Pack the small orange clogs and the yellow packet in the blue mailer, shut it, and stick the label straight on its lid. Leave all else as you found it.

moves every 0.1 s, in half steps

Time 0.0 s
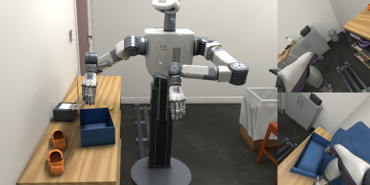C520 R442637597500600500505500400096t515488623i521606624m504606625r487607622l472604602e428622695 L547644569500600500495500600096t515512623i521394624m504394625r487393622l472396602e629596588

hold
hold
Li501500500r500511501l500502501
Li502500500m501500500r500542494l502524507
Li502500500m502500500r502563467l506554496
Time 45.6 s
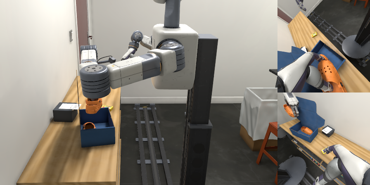C520 R491617670531588465407520469096t515488623i523606624m506606625r490540566l479539560e572603694 L452620555499592461497461408085t514502625i524402627m506402626r490458556l478458551e465570472

L498562600511486499500
L496560598511478496500
L493558593511472493500
L493550577509474495500
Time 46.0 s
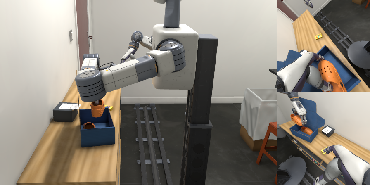C520 R491617670531588465407520469096t515488623i523606624m506606625r490540566l479539560e572603694 L452632575506595468509467406085t514502625i524402627m506402626r490458556l478458551e459580486

L495538556508480496500
L499520530507488498500
L500506510
hold
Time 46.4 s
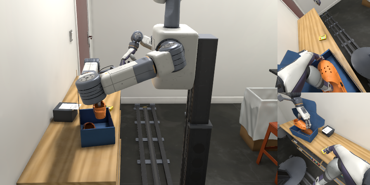C520 R491617670531588465407520469096t515488623i523606624m506606625r490540566l479539560e572603694 L451637583511596473517471406085t514502625i524402627m506402626r490458556l478458551e459585492

hold
hold
L507514504497496500500t500492501i498504501m501509500r500499500
L516532508497492500500
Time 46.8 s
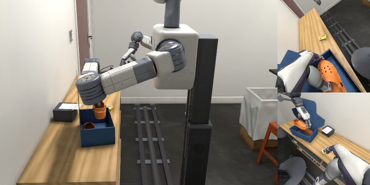C520 R491617670531588465407520469096t515488623i523606624m506606625r490540566l479539560e572603694 L452638583511595472518471406085t514502625i524402627m506402626r490458556l478458551e459585492

L521552507497494500500
L515562504497498500500e506524508
L509570502
L502570501
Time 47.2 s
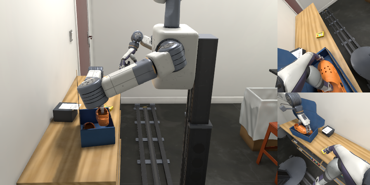C520 R491617670531588465407520469096t515488623i523606624m506606625r490540566l479539560e572603694 L455650584512595471520469407084t514501625i523402627m506402626r490457556l478458551e460590494

L500566500
L498556499502500501500
L497544497
L497538497
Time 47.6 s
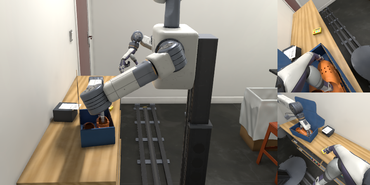C520 R491617670531588465407520469096t515488623i523606624m506606625r490540566l479539560e572603694 L455662584512595471520470407084t514501625i523402627m506402626r490457556l478458551e463596494

L497532497499500502500
L496528499t500494501i500503501m500507500
L494518501t500498500i500501500m500502500
Lt500501500i500499500m500499500
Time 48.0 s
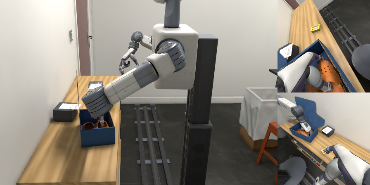C520 R491617670531588465407520469096t515488623i523606624m506606625r490540566l479539560e572603694 L454667584511595471521469407085t514502625i523403627m506402626r490457556l478458551e464599495

Lt500503500i500497499m500497500
Lt500504499m500494500
Lm500496500
Lt500501500
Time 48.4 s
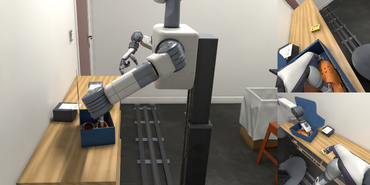C520 R491617670531588465407520469096t515488623i523606624m506606625r490540566l479539560e572603694 L454667584511595471521469407092t514506624i523402627m506397626r490457556l478458551e464599495

hold
hold
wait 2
Lt500498501i500496499
hold
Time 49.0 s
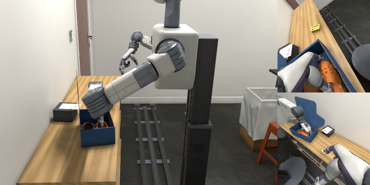C520 R491617670531588465407520469096t515488623i523606624m506606625r490540566l479539560e572603694 L454667584511595471521469407094t514508624i523402627m506397626r490457556l478458551e464599495

hold
Lt501497501i500499500
Li500501500
hold
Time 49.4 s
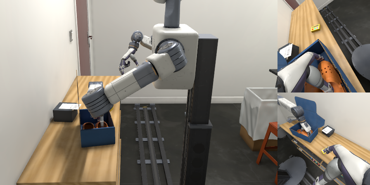C520 R491617670531588465407520469096t515488623i523606624m506606625r490540566l479539560e572603694 L454667584511595471521469407094t514507625i523400626m506397626r490457556l478458551e464599495

hold
hold
Lt500499500
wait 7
Lt499500500
hold
hold
Lt500500499
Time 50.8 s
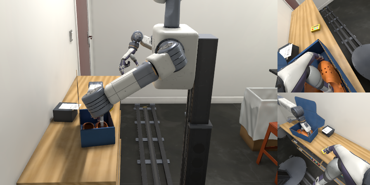C520 R491617670531588465407520469096t515488623i523606624m506606625r490540566l479539560e572603694 L454667584511595471521469407093t514506625i523400626m506397626r490457556l478458551e464599495

hold
Lt500502500i500499500m500499500r500500501l500500501
Lt501504500i500497500m500498500r500501502
Lt501504499i500496499m500498499r500502506l501502505
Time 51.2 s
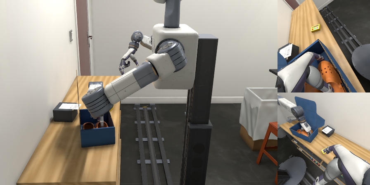C520 R491617670531588465407520469096t515488623i523606624m506606625r490540566l479539560e572603694 L454667584511595471521469407096t514509624i523398626m506395626r490458558l478459552e464599495

Lt501503499i500497499m500498499r500501504l500501503
Ll501503504
Lt500501500i500498499r500500502l501501503
hold
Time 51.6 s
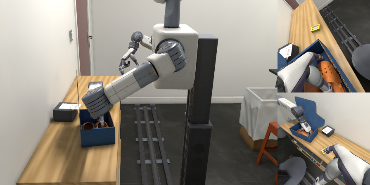C520 R491617670531588465407520469096t515488623i523606624m506606625r490540566l479539560e572603694 L454667584511595471521469407096t515512623i523397625m506394625r490459562l479461557e464599495

Lr500500502
Lr500500502l500500501
Ll500500501
Li501496499r500500502l500500501
Lr500501501l500500501
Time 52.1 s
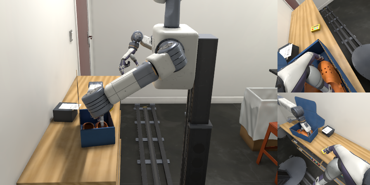C520 R491617670531588465407520469096t515488623i523606624m506606625r490540566l479539560e572603694 L454667584511595471521469407096t515512623i523397625m506394625r490459565l479461559e464599495

Lr500501501
hold
L500488500
L500470500499502502500
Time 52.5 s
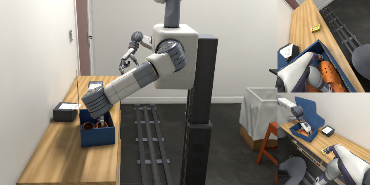C520 R491617670531588465407520469096t515488623i523606624m506606625r490540566l479539560e572603694 L454666584511595471521469407096t515512623i524395625m506394625r490460566l479461560e464598495

L500448500500504503500
L500430500502504504500e485462490
L502420501503506505500
L503414505506508505500
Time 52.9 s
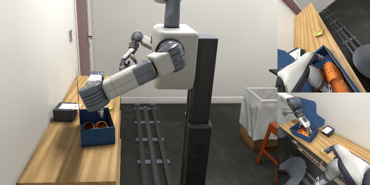C520 R491617670531588465407520469096t515488623i523606624m506606625r490540566l479539560e572603694 L454652584507596472518471406096t515512623i524395625m506394625r490460566l479461560e461592493

R498504499499500502500t500511501i500485501m500488500 L513426503506510502500
R493512496495498506500 L527450496506512499500
R485526493490494512500t500514501i501488500m500488500 L535474482505512497500
R473542488483490520500t500505500m500495500 L537484471505512497500
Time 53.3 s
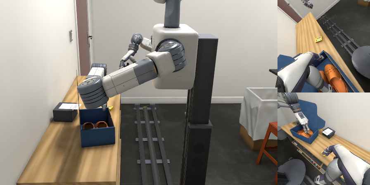C520 R489620669527588462407513465075t515501624i524590625m506593625r490540566l479539560e572605692 L459642582505597476510476404096t515512623i524395625m506394625r490460566l479461560e461588489

R464554481482486524500t500505500i500498500m500495500 L536490463507512495500
R457558477485480527500t500504500i500497500m500498500l500500499 L539496457505512494500
R454560475493476528500t500514500i499493500m500494499r500500497l500500498 L544502450504512493500
R452562476500474528500t500505500i500498500m500497500r500500499l500500499 L552508447500512490500
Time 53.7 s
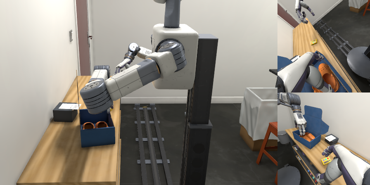C520 R479632664517589457413493451061t515510625i523585625m506588625r490540565l479539559e569612688 L467642573506597479501479402096t515512623i524395625m506394625r490460566l479461560e465588479

R455560476507474526500t500498500i500502500m500499500r500500501l500500501 L553516445497508487500
R456556474509472523500l500500501 L547524443495502488500e530498455
R458550476512472520500m500501500r500500501 L543530439492498485500
R460544482515472520500t500498500i500501500 L539534441490498484500
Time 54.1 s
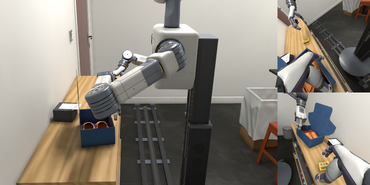C520 R470643660510593466426484435067t515506625i524588625m506588625r490540566l479539560e562617688 L477647561515596475498475403096t515512623i524395625m506394625r490460566l479461560e472588470

R463540485516472518500 L534532450489498485500
R466538485519472518500 L525524464492498491500
R467538486518472515500 L515514479495498493500
R467536486520472514500 L508506491
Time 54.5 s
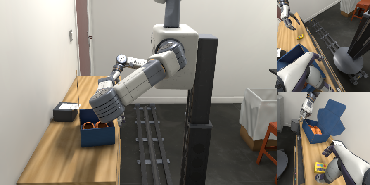C520 R463652657505598479443486419068t515505625i524588625m506588625r490540566l479539560e553618690 L482651554522593470497470405096t515512623i524395625m506394625r490460566l479461560e476589465

R466534488520470514500
R468532489520470514500
R471530491518472512500
R475524492518476510500
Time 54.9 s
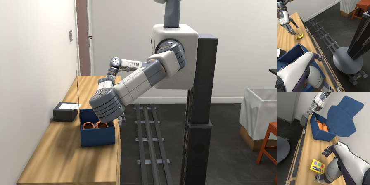C520 R456658656499600493461493408068t515505625i524588625m506588625r490540566l479539560e544619692 L482651554522593470497470405096t515512623i524395625m506394625r490460566l479461560e476589465

R481516495514484509500
R491508498506492505500
R497502500502498501500
hold
hold
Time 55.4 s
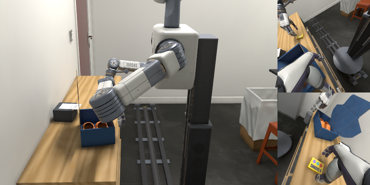C520 R454660655496600498467497406068t515505625i524588625m506588625r490540566l479539560e541619692 L482651554522593470497470405096t515512623i524395625m506394625r490460566l479461560e476589465

R498516499
R496534499501498498500
R496548499501498496500
R495552496502498494500
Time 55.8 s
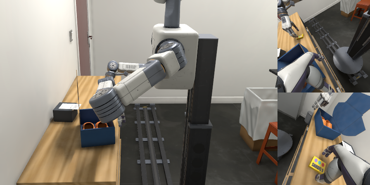C520 R454665655498600498467498405068t515505625i524588625m506588625r490540566l479539560e540620691 L482651554522593470497470405096t515512623i524395625m506394625r490460566l479461560e476589465

R498550496503498497500
R497542497503496497500
R498526499501498498500
hold
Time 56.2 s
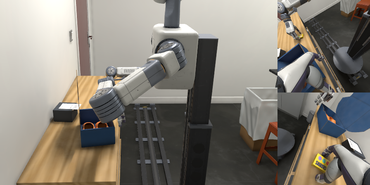C520 R453674655500600500469500405068t515505625i524588625m506588625r490540566l479539560e537622689 L482651554522593470497470405096t515512623i524395625m506394625r490460566l479461560e476589465

hold
Rt500505500i500494500m500494500
Rt500511500i500488500m500488500
Rt500511500i500488500m500488500
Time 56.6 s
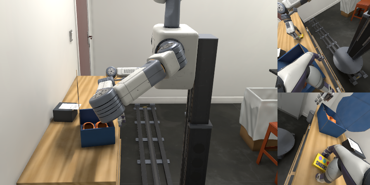C520 R454674655500600500469500405058t515510625i524582625m506582625r490540566l479539560e538622689 L482651554522593470497470405096t515512623i524395625m506394625r490460566l479461560e476589465

Rt500510500i500488500m500488500
Rt500510500i500495500m500495500
Rt500499500i500495500m500495500
Rt500502499i500498499m500499499r500500499
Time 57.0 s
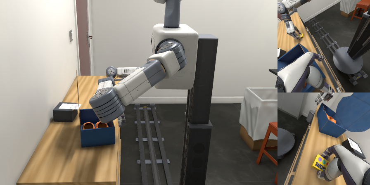C520 R454674655500600500469500405042t515516625i524573626m506573626r490540566l479539560e538622689 L482651554522593470497470405096t515512623i524395625m506394625r490460566l479461560e476589465

Rt501507499i499496499m500497499r500500497l500501498
Rt501513498i499496499m500497499l501500497
Rm500496499r500500497l501500497
R500498500t501512498i500493499m500494499r500500497l501501497
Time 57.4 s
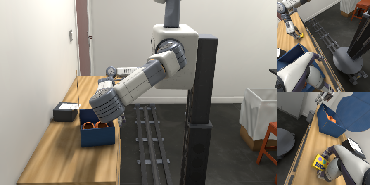C520 R454674655500600500469500405040t515518624i523573625m506573625r490540563l479539557e538622689 L482651554522593470497470405096t515512623i524395625m506394625r490460566l479461560e476589465

R501482506503500497500r500500497l501500498
R501464508505500494500r500500497l500500498
R495446496505500494500m500494498r500500497l500500498
R489438475501502493500
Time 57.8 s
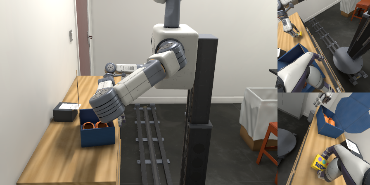C520 R453666655504600502469503405040t515517624i524572625m506572625r491540559l479540554e536620691 L482651554522593470497470405096t515512623i524395625m506394625r490460566l479461560e476589465

R479434447498500493500r500501498l500501498
R473436426498494496500
R472440409496490499500e435520475 L498500499
R474444403494490501500i499494499r499501498l500501499e433524465
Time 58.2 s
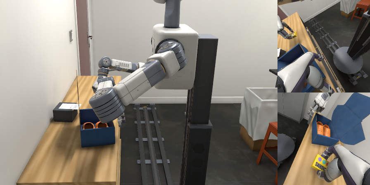C520 R448653639506600500473502404040t515517624i524572625m506572625r491541558l479541552e525621690 L482651554522593470497470405096t515512623i524395625m506394625r490460566l479461560e476589465

R476450400494490501500e435524459
R479456397495492503500
R482464394492494504500r500502499
R486472392489496504500
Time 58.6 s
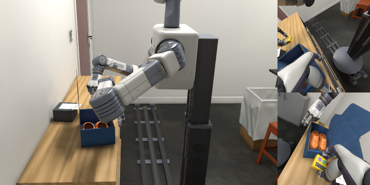C520 R444645618504600497478498402040t515517624i524572625m506572625r490542556l478541551e512625681 L482651554522593470497470405096t515512623i524395625m506394625r490460566l479461560e476589465

R490476390488496505500
R494478388488494505500
R501480389489492504500e465524432
R505484390490492502500e468522429
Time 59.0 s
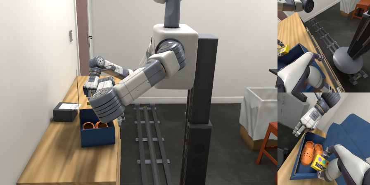C520 R443641596502599489483490402040t515517624i524572625m506572625r490543556l478541551e504630669 L482651554522593470497470405096t515512623i524395625m506394625r490460566l479461560e476589465

R511492387493490502500e468520429
R515500388499488502500e468514429
R522506389502486501500e469512428
R526510394504486501500
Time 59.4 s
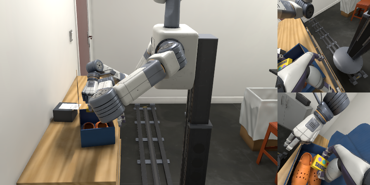C520 R447641573502599489491489401040t515517624i524572625m506572625r490543556l478541551e497633654 L482651554522593470497470405096t515512623i524395625m506394625r490460566l479461560e476589465

R523512415504490501500
R518510437503492503500
R511506468
R505502488
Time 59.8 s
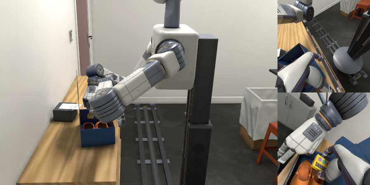C520 R450643562502600491496491400040t515517624i524572625m506572625r490543556l478541551e494634645 L482651554522593470497470405096t515512623i524395625m506394625r490460566l479461560e476589465

R500500500500500500500
hold
hold
R503514497503498500500e494494508
